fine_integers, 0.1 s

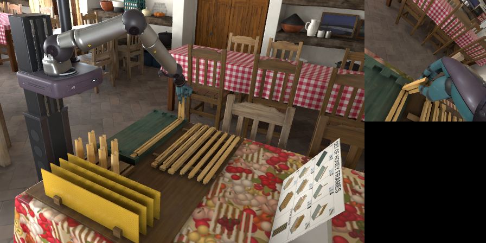R 405 492 917, 0 2 -100, -1 100 2, 5, tips 15 37 124, 24 57 125, 6 57 125, -10 43 56, -22 41 51. Base. Camera 1083 -804 1526, -41 79 -45, 88 48 5
40519,49178,91652,-182,31370,334,488,1516,3713,12368,2379,5700,12505,596,5703,12470,-1002,4303,5566,-2175,4150,5082,0,0,0

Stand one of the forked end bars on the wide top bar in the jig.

40476,49128,91151,-188,31376,325,0,1640,5118,11869,2211,4964,12236,585,5013,12156,-1015,4332,5542,-2106,4067,5172,-14,8,0
